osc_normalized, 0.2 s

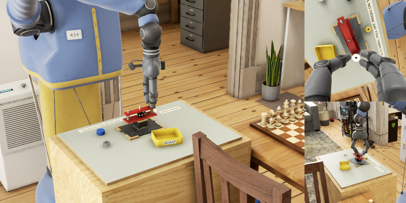R 699 48 121, 0 0 -100, -93 36 0, 24, tips 0 -24 177, 15 23 178, -15 23 178. Camera 2249 -754 894, -81 42 -41, 47 88 -1

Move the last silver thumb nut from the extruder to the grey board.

[-0.005, -0.004, 0.006, 0.000, -0.004, -0.543, 0.68, 0.000, 0.000, 0.000, 0.000, 0.000, 0.000, 0.000, 0.000, 0.000]
